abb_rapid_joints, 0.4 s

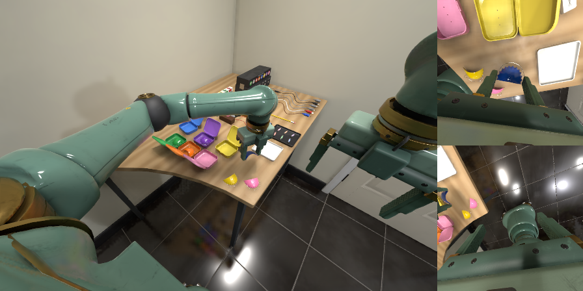R joints 134 26 -101 111 -94 101 -114, 428 -76 237, 0 0 -100, -28 -96 0, 110. L joints 91 28 -81 85 116 -113 147, 572 137 62, 0 -1 -100, 82 -58 0, 54. Torso joints 222. Camera 188 42 478, 61 37 -70, 52 -86 0
T_ROB_R: MoveAbsJ [134.5,26.5,-101.3,111.5,-93.9,100.6,-114.3], vmax, fine, tool0;
T_ROB_R: g_MoveTo 110.0;
T_ROB_L: MoveAbsJ [91.4,27.7,-80.7,84.7,116.4,-112.6,147.4], vmax, fine, tool0;
T_ROB_L: g_MoveTo 53.8;
Set_torso [221.9];

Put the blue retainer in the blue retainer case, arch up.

T_ROB_L: MoveAbsJ [88.3,38.1,-75.1,85.2,116.9,-115.5,120.6], vmax, fine, tool0;
T_ROB_L: g_MoveTo 51.2;
